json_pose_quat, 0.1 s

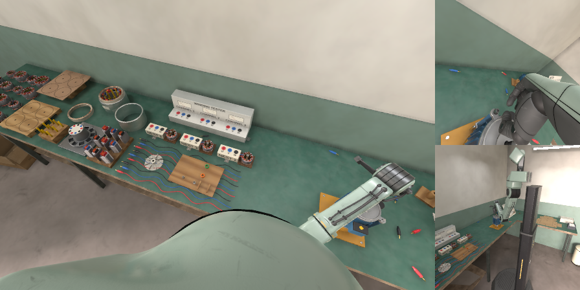R 576 -445 212, 2 -4 -100, 63 -78 5, 4, tips 22 39 129, 24 73 130, 8 52 87, -14 48 79. Base. Head 19 54. Camera 99 24 923, 55 19 -81, 33 -94 0
{"arm": {"position": [0.576, -0.445, 0.212], "rotation": [0.022, 0.943, 0.332, 0.005], "gripper": 0.004, "thumb": [0.022, 0.039, 0.129], "index": [0.024, 0.073, 0.130], "middle": [0.008, 0.052, 0.087], "ring": [-0.014, 0.048, 0.079]}, "base": [0.000, 0.000, 0.000], "head": [0.336, 0.950]}

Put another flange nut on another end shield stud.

{"arm": {"position": [0.576, -0.440, 0.216], "rotation": [0.022, 0.942, 0.334, 0.005], "gripper": 0.007, "thumb": [0.022, 0.037, 0.129], "index": [0.023, 0.076, 0.130], "middle": [0.008, 0.052, 0.089], "ring": [-0.014, 0.049, 0.079]}, "head": [0.333, 0.950]}
